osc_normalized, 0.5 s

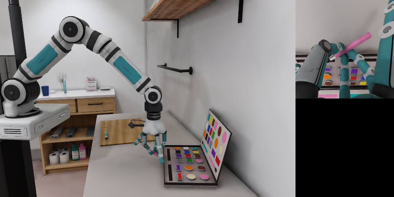R 632 31 57, 0 1 -100, 78 63 0, 11, tips 0 -13 146, 104 -34 137, 8 11 147, -8 11 146, -107 -35 134. Base. Camera 717 -851 474, -12 97 -20, 99 12 -2

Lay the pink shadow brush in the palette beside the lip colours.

[0.328, -0.383, -0.029, -0.003, 0.007, -0.594, 0.91, 0.000, 0.000, 0.000, 0.000, 0.000, 0.000, 0.000, 0.000, 0.000, 0.000, 0.000, 0.000, 0.000, 0.000, 0.000, 0.000, 0.000, 0.000]
